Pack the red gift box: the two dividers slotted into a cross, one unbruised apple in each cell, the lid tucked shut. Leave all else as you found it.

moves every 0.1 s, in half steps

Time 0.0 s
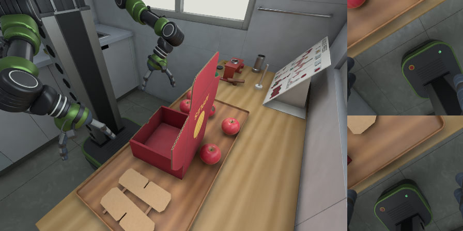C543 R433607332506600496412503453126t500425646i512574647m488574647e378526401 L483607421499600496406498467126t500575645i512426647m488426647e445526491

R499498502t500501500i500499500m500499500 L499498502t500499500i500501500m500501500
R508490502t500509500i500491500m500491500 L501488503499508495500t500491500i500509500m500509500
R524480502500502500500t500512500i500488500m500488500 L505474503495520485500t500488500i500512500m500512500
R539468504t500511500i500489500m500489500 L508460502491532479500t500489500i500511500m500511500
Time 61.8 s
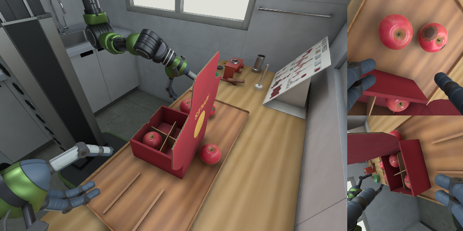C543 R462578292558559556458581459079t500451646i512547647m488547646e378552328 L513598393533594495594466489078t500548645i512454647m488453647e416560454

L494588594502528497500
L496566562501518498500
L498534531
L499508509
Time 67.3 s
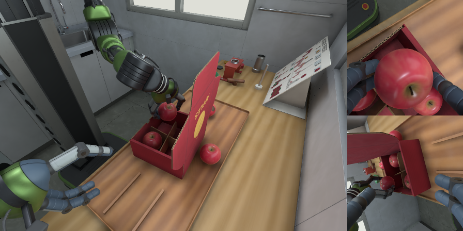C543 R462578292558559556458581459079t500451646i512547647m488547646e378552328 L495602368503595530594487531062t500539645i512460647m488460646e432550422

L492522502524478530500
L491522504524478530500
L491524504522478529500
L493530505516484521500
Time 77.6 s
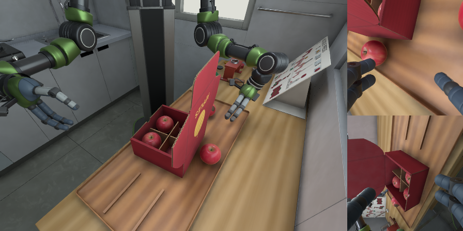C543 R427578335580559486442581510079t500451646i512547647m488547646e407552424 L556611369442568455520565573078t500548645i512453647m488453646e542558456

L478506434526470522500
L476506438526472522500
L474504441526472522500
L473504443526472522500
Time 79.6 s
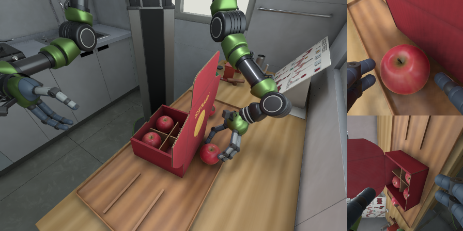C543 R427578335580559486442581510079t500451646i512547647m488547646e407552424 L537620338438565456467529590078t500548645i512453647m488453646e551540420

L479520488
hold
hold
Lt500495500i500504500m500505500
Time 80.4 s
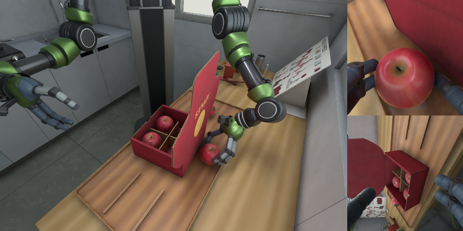C543 R427578335580559486442581510079t500451646i512547647m488547646e407552424 L534623336439565456467529590067t500542645i512458647m488459646e551537415

Lt500499500i500500499m500505500
Lt500496500i500502500m500502500
Lt500490499i500507499m500506499
Lt500484498i500512499m500511499
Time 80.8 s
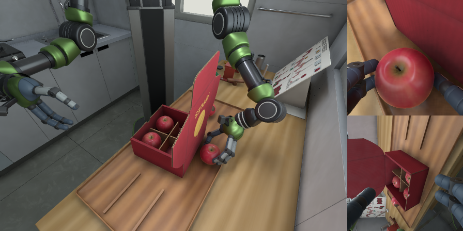C543 R427578335580559486442581510079t500451646i512547647m488547646e407552424 L534623336439566456467529590065t500541645i512458646m488459646e551537415

Lt500484498i500513499m500512499
Lt500483498i500514499m500514499
hold
L502494504
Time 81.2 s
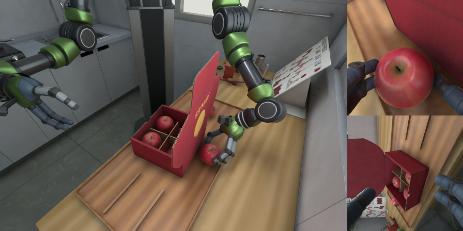C543 R427578335580559486442581510079t500451646i512547647m488547646e407552424 L534623336439566456467529590063t500540645i512459647m488460647e551537415

L517478515t500484497
L534462529497502501500
L543454541491502499500
L544458548483506497500
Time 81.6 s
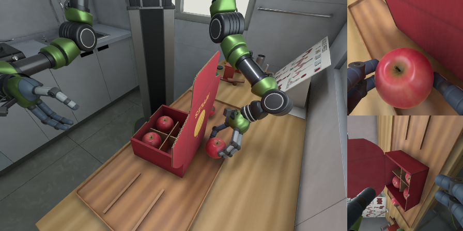C543 R427578335580559486442581510079t500451646i512547647m488547646e407552424 L540618340439565455467532589063t500540645i512459647m488460647e551543423

L537470552472508493500
L533480554464512491500
L527488557459512488500
L528490560457514486500
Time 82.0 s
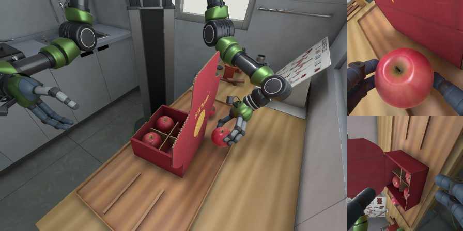C543 R427578335580559486442581510079t500451646i512547647m488547646e407552424 L546614349439558446476552582063t500540645i512459647m488460647e548552439

L527490562459516488500
L526488566462518485500
L524486570466520483500
L524484574468522479500
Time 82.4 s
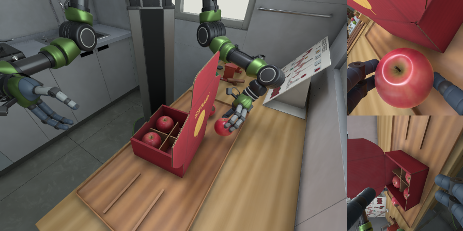C543 R427578335580559486442581510079t500451646i512547647m488547646e407552424 L550612360438551440490571570063t500540645i512459647m488460647e544557453

L523480580472526477500
L521476587478528474500
L518472592482530471500
L517472593486532469500
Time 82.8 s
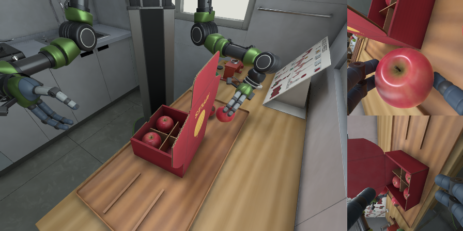C543 R427578335580559486442581510079t500451646i512547647m488547646e407552424 L554608375436553444514579559063t500540645i512459647m488460647e538559465

L515470594487532467500
L510470589488532465500
L497470577488532465500
L483470562488530465500
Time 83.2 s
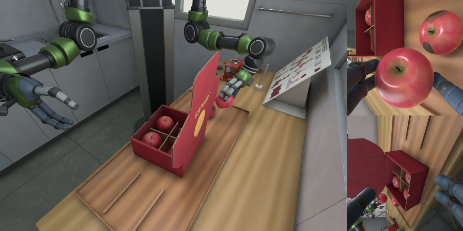C543 R427578335580559486442581510079t500451646i512547647m488547646e407552424 L555603390438562452541577548063t500540645i512459647m488460647e530560475

L462468541489530463500
L443466522490528462500
L423466501490526462500
L408466488488524461500
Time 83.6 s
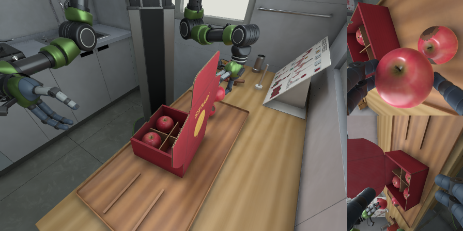C543 R427578335580559486442581510079t500451646i512547647m488547646e407552423 L545598394447573458565567535063t500540645i512459647m488460647e525559486

L398466476488524461500
L396466472488524461500
L397470466490522462500
L402474457491518464500
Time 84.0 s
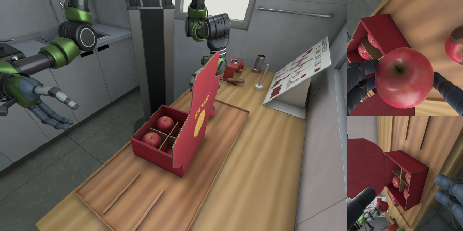C543 R427578335580559486442581510079t500451646i512547647m488547646e407552423 L527593388460582460584550521063t500540645i512459647m488460647e530558492

L410480440492512465500
L420486426494508466500
L433494405499502467500
L444500389502496469500
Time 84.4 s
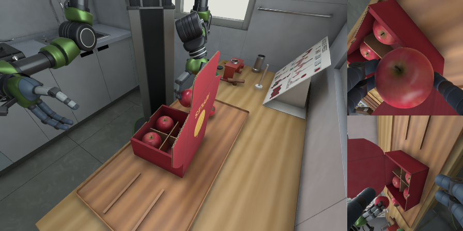C543 R427578335580559486442581510079t500451646i512547647m488547646e407552423 L515592377475587459593534516063t500540645i512459647m488460647e532560478

L451504377503492471500
L454506372503488471500
L456508373503488471500
L458510374503488471500
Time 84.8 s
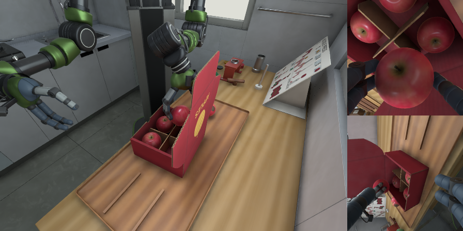C543 R427578335580559486442581510079t500451646i512547647m488547646e407552424 L506594351496592460596514523063t500540645i512459647m488460647e523557452

L469524390502490476500
L482538408502492480500
L494534446
L500518477
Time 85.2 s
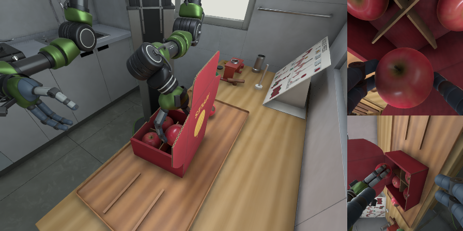C543 R427578335580559486442581510079t500451646i512547647m488547646e407552424 L503599336508592462596503528063t500540645i512459647m488460647e515549434

L504504498498500499500
hold
L502498504
L502502501
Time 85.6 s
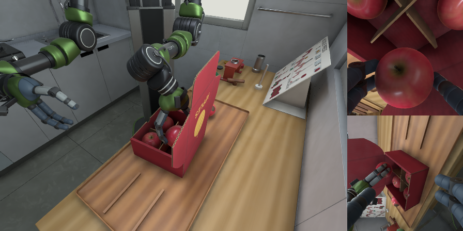C543 R427578335580559486442581509079t500451646i512547647m488547646e407552424 L503600336508592461596503528063t500540645i512459647m488460647e515549433

L506524497500502500500
L514548492
L513560494
L508558498500502500500
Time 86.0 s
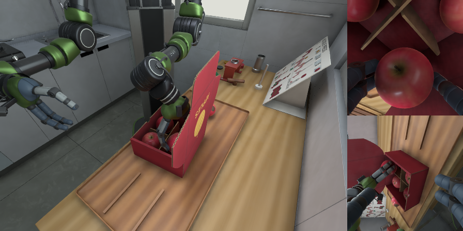C543 R427578335580559486442581510079t500451646i512547647m488547646e407552424 L505608335508592461596503527063t500540645i512459647m488460647e515549432

L504552500
L503546502
L502532504
L501518505
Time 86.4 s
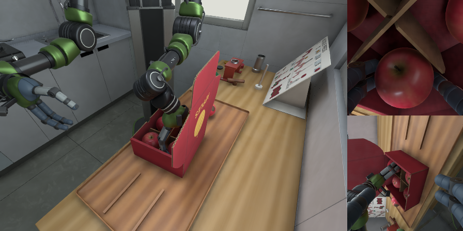C543 R427578335580559486442581510079t500451646i512547647m488547646e407552424 L505616334508592461596503526063t500540645i512459647m488460647e515548431

L500504512
L498500520
L497496526
L496496528
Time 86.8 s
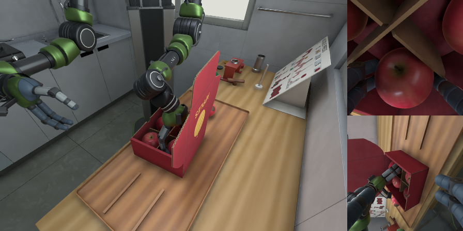C543 R427578335580559486442581510079t500451646i512547647m488547646e407552424 L504616337508592461596503526063t500540645i512459647m488460647e515549433

L495498520
L499502509
L502510492
L508520479
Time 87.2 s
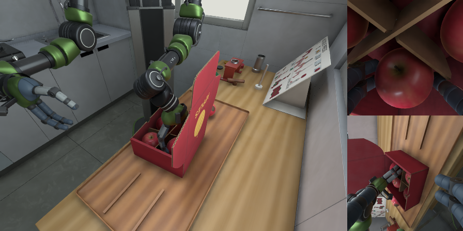C543 R427578335580559486442581510079t500451646i512547647m488547646e407552424 L504617338508592461596503526063t500540645i512459647m488460647e515550435

L509524477
L507522483t500488499i500510499m500510499
L505510491t500496500i500503500m500503500
Lt500501500i500499500m500499500
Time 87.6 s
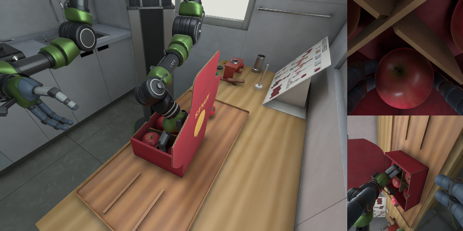C543 R427578335580559486442581510079t500451646i512547647m488547646e407552424 L505621335508592461596503526064t500541645i512459647m488460647e514547430

Lt500502500i500498500m500498500
Li500498500m500498500
Lt500501500
hold
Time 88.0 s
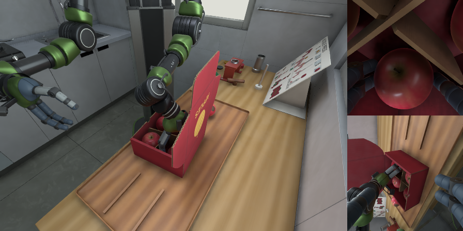C543 R427578335580559486442581510079t500451646i512547647m488547646e407552424 L505621335508592461596503526069t500542645i512457647m488457647e514547430

hold
hold
R502498501497500501500i500499500m500498501 L501494503i500501500
R500498496487498511500t500504500i500496500m500496501 L501468503
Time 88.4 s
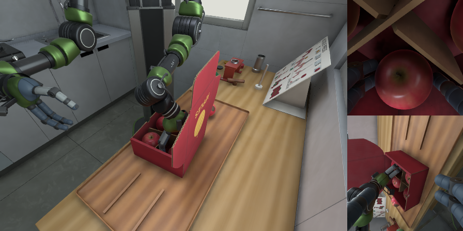C543 R427578335580559486442581509078t500451646i512547647m488547647e407552424 L505621335508592461596503526069t500543645i512457647m488457647e514547430

R501498487475496520500m500496500 L501436503t500501500
R501496482466496527500m500497500 L498408511499500502500
R502496480463494527500t500503500i500497500m500497500 L496402519497496505500
R502496480462494529500t500501500i500499500m500499500 L496420523495490513500t500501500
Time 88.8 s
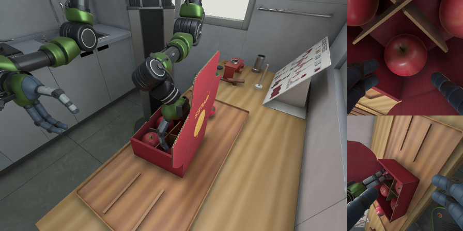C543 R427578331571566476430571492070t500456646i512543647m488543647e407552424 L504606336507591460596505527069t500543645i512457647m488457647e515549434

R500498479462492529500t500505499i500496500m500496500 L497446521491482523500
R500498479462492529500t500500499i500501500m500501500 L499468518489476531500
R501498478463490527500t500499500i500501500m500501500 L500478516489474535500
R503498479465488528500 L499482513488472537500
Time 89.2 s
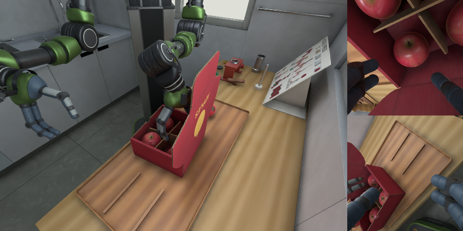C543 R426578327561571464420555474069t500456645i512542647m488543647e409552424 L503600339496589455589524539070t500544645i512457647m488457647e518552438

R500498479465486528500 L499482513488472537500
R500498479463484527500 L499482513487472539500
R500498479463484527500 L498482515488474537500
R500498479464482526500 L500484516488474537500
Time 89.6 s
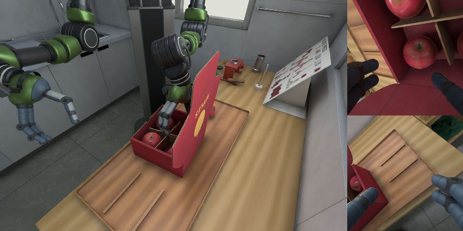C543 R426578323553571455417536458070t500455646i512543647m488543647e410552423 L503597341486584448575543549070t500544645i512457647m488457647e522554443

R500498479464482526500 L498484515488474537500
R499500478464480526500 L499484513487472539500
R499500478466480527500 L499482513487472539500
R499500478467478525500 L498484515488472537500
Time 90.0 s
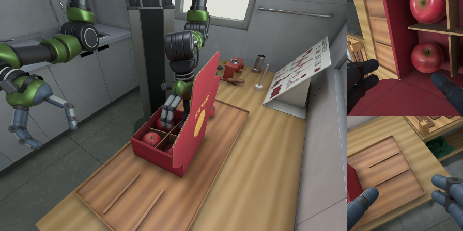C543 R425578318548568445419509442070t500455646i512543647m488543647e410551421 L502594343477574437552564557070t500544645i512457647m488457647e525557450

R499498478467478525500 L498482515488474537500
R499500478468476523500 L498484515488474537500
R499500478470474524500 L498484515488474537500
R499500478470474524500 L498484515488472537500
